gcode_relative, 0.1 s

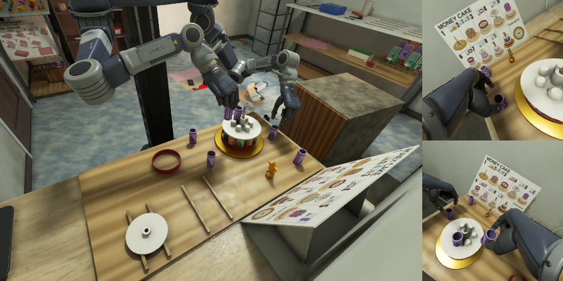R 482 94 220, -1 26 -97, 98 17 4, 12, tips 15 27 124, 15 64 125, 7 45 62, -10 43 56, -22 42 51. L 538 310 112, -1 -26 -96, -98 17 -4, 28, tips 14 -17 125, 15 -77 126, 6 -43 74, -10 -40 66, -21 -40 59. Base. Camera 946 -282 607, -60 40 -69, 52 85 5

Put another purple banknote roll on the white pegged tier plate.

T1 G91 G1 X-5.3 Y13.2 Z3.1 A0.0 B0.0 C0.0 S0.0
